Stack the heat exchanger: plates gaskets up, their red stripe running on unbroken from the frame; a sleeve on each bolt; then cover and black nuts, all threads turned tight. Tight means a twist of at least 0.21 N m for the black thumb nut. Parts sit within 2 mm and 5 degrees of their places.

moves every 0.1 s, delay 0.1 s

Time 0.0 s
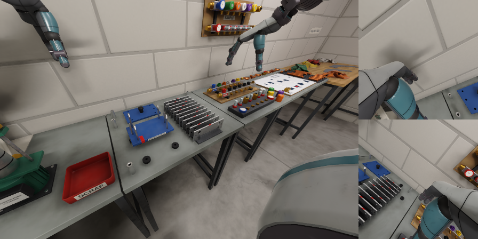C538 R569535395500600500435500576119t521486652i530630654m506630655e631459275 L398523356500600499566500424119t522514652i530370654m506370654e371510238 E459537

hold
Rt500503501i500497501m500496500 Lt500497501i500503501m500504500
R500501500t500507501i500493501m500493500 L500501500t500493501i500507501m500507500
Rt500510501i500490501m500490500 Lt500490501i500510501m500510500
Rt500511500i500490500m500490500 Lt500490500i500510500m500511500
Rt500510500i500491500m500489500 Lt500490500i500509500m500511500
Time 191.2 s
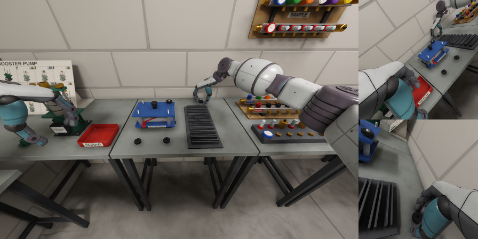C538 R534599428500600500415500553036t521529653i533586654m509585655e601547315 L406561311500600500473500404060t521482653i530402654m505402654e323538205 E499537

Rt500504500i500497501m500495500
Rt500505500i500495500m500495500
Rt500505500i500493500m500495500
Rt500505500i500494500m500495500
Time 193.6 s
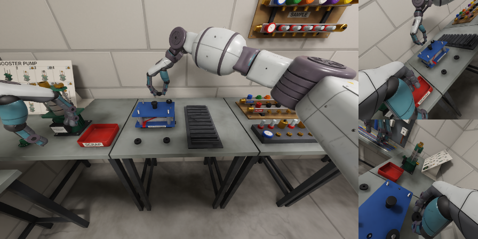C538 R466568394501600501400501506022t521536653i534579655m509577655e577532323 L406561311500600500473500404060t521482653i530402654m505402654e323538206 E499537

R458484479500491500500m500495498e469492505
R467488483500493500500t500508498m500496498e474494504
R478492488500495501500e484495502
R490495495e491498502
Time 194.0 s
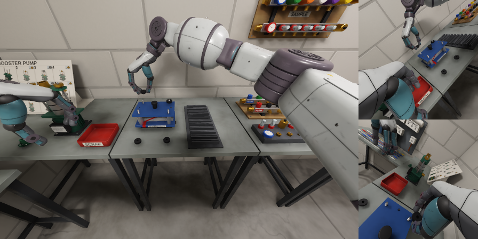C538 R449561385501600501400501493022t522536653i534579655m509577654e564527325 L406561311500600500473500404060t521482653i530402654m505402654e323538206 E499537

hold
hold
hold
R500509499
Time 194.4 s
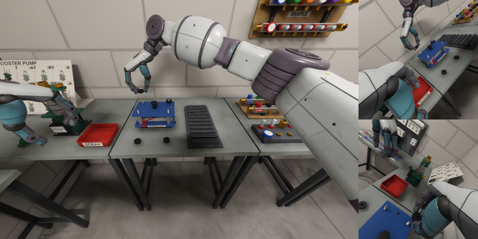C538 R449560385500600501400500493022t522536653i534579655m509577654e563527325 L406561311500600500473500404060t521482653i530402654m505402654e323538206 E499537

R500517499
R501521500500500501500
R500519500
R500515500
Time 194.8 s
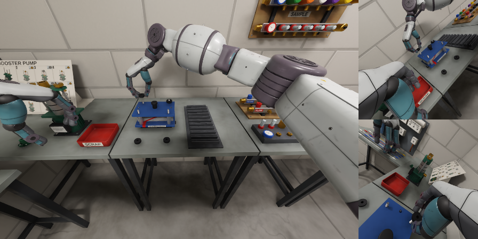C538 R449567385499600501400499493022t521536653i534579655m509577654e564531325 L406561311500600500473500404060t521482653i530402654m505402654e323538205 E499537

R500510500e501502500
R500510500
R500511500500502500500
R501509500500515500500e515488497
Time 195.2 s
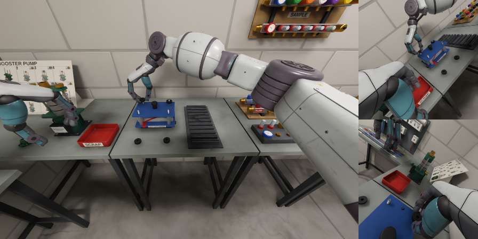C538 R448574385499600501400500494022t521536653i534578655m509577654e565535326 L406561311500600500473500404060t521482653i530402654m505402654e323538206 E499537

R501503500500529500500e524473494
R501501499500532500500t501510498i499495498
R501501500500520501500t501510498i499494498m500496499
R500501500t502511497m500495498
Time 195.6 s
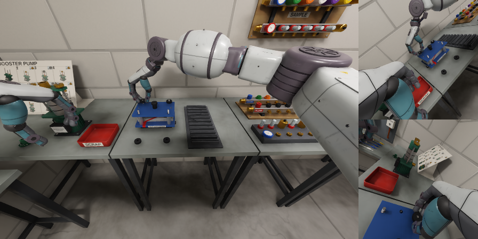C537 R449574385500600501405500530021t520536653i534578655m509577654e572526324 L406561311500600500473500404060t521482653i530402654m505402654e323538206 E499537

hold
hold
R500501499t502508499i499496499m500496499
R499501498499501501500t500502500i500499500m500499500
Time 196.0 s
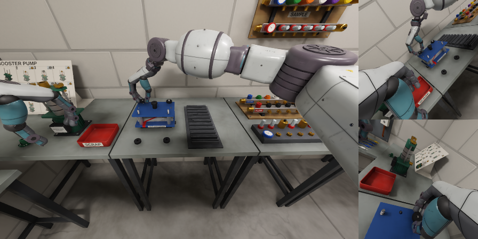C538 R449574385499600501405499532021t520536653i534578655m509577654e573525323 L406561311500600500473500404060t521482653i530402654m505402654e323538206 E499537

R490501494t500499500i500501500m500501500
R480501490500500501500
R472501493t502501500i500502500m500501500e481498503
R471501503i500502500m500502500e475499504
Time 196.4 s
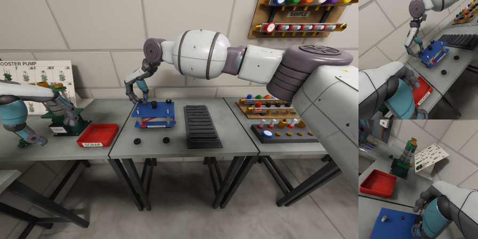C538 R444574382498600501406498533031t520528654i534579655m509578654e571526324 L406561311500600500473500404060t521482653i530402654m505402654e322538206 E499537

R476501516t498506498i500504500m500504500e473502504
R487502525t496502498i500507500m500509500e476506504
R502500525t495493499i500510500m500511500e490504501
R514500518t497486500i500511500m500512500
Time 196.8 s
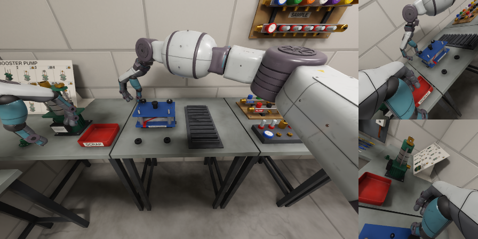C538 R437575390498600500406498533034t522533652i534587655m509587654e560527325 L406561311500600500473500404060t521482653i530402654m505402654e323538205 E499537

R520499507t498479500i500511500m500511500
R520501495t499477500m500508500
R514501485t502478500
R504500480t504487500
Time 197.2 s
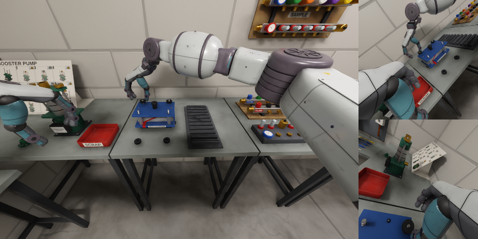C538 R443575390498600501405498532063t518514652i534597655m509598654e564527325 L406561311500600500473500404060t521482653i530402654m505402654e323538205 E499537

R493499481t502502501e505493498
R484500486t501509501e494494500
R479500495t501510501e484497502
R478501503t500508500e478500503
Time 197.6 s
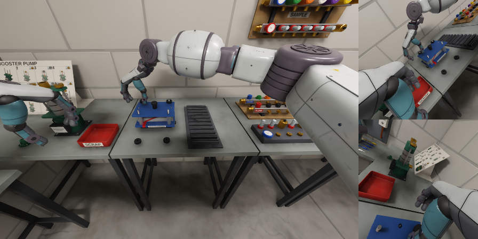C538 R440574383498600501405498533068t521510653i534598655m509598654e567525324 L406561311500600500473500404060t521482653i530402654m505402654e323538206 E499537

R483500514t499511500e477502503
R491501523t496511500
R505501524t493509500
R517501520t491504500
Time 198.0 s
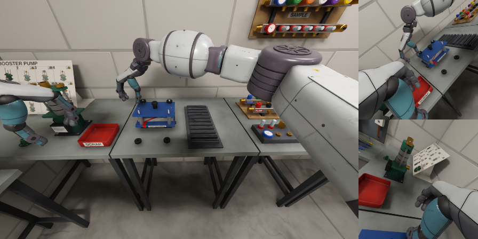C537 R434574389498600500406498533057t526521653i534598655m509598654e558526326 L406561311500600500473500404060t521482653i530402654m505402654e323538206 E499537

R524501508t493499500
R524501496t495494500
R517501485t499491500e525497496
R508501480t503489501e518495497
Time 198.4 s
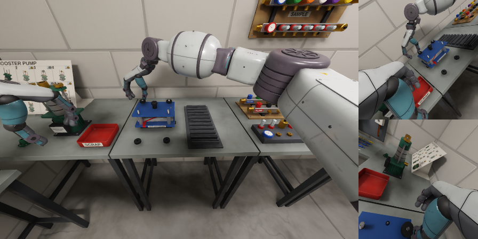C538 R443575390498600501405497533054t513524652i534598655m509598654e566527325 L406561311500600500473500404060t521482653i530402654m505402654e323538205 E499537

R496500479t507491501e508495498
R485500483t509495501e498496499
R478500492t510501501e485498502
R476500502t508506500e478501503
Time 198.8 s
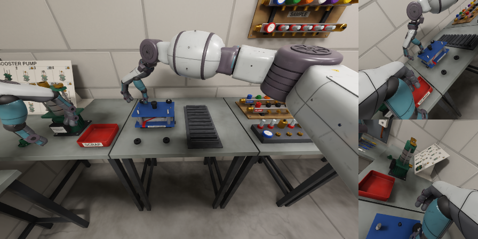C538 R438574383498600501405498532070t522508653i534598655m509598654e565525325 L406561311500600500473500404060t521482653i530402654m505402654e323538206 E499537

R482500514t503510500e479503502
R491500522t499510500e481504502
R505500523t495508500e492504501
R517501519t492504500e505504500
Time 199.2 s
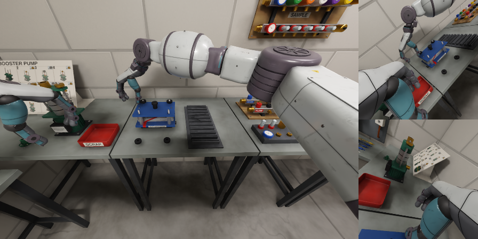C538 R434575389498600500406498533059t529519653i534598655m509599654e558526326 L406561311500600500473500404060t521482653i530402654m505402654e323538206 E499537

R524501509t492500500e517504499
R525502497t492493500e524503498
R519502486t495487501e524498497
R510502479t501483501
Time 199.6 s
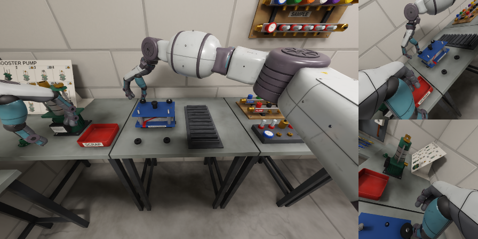C538 R443575390498600501405498533051t513527652i534598655m509598654e565527324 L406561311500600500473500404060t521482653i530402654m505402654e323538205 E499537

R496500478t506485501
R485499482t509492501
R478500492t508498501
R477500503t507504501
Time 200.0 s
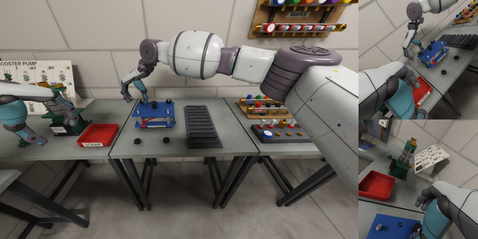C538 R440575383498600501405498532070t519508653i534598655m509598654e567526325 L406561311500600500473500404060t521482653i530402654m505402654e323538206 E499537

R482500514t504508500e478500502
R491500522500500501500t500510500e482504502
R505500524t495509500e493505501
R517501521t493507500
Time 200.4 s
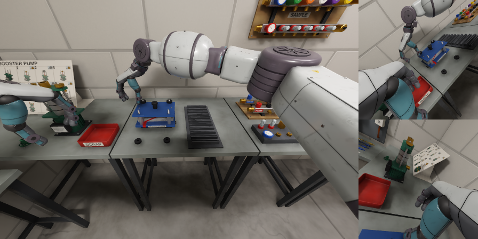C537 R434575389497600500406498533062t532516653i534598655m509599654e559527326 L406561311500600500473500404060t521482653i530402654m505402654e323538206 E499537

R525501510t490501500
R526502499t490494500
R519502496t492486501
Rt498483501
